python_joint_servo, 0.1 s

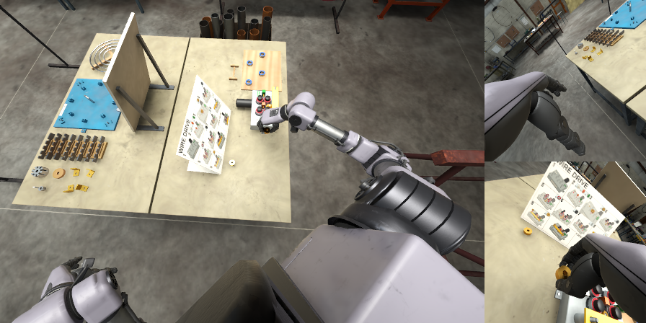R joints -13 48 115 60 -60 -22, 414 -382 145, 0 0 -100, 79 61 0, 23, tips 14 27 124, 22 64 126, 5 65 125, -12 42 56, -28 40 51. L joints -3 29 140 3 -109 49, 380 393 287, 0 0 -100, -78 -63 0, 96, tips 15 12 123, 26 -105 124, 5 -106 125, -16 -106 122, -40 -102 103. Torso joints 637. Base. Camera 199 -34 842, 24 -21 -95, -66 -75 0
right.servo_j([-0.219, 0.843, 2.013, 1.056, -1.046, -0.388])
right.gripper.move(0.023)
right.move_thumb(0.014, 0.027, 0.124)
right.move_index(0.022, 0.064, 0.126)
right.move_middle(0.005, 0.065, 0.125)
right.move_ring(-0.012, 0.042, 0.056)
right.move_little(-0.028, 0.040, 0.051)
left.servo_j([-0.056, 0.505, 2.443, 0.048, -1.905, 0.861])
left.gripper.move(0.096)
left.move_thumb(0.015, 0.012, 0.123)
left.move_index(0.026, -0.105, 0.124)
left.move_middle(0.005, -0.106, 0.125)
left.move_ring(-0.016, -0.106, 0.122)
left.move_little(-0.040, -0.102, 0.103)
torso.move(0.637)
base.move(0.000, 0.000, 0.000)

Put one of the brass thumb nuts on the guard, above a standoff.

right.servo_j([-0.144, 0.954, 1.864, 1.249, -1.021, -0.521])
right.gripper.move(0.008)
right.move_thumb(0.019, 0.062, 0.110)
right.move_index(0.020, 0.044, 0.119)
right.move_middle(0.005, 0.050, 0.118)
right.move_little(-0.027, 0.039, 0.051)
left.servo_j([-0.057, 0.506, 2.443, 0.048, -1.906, 0.861])
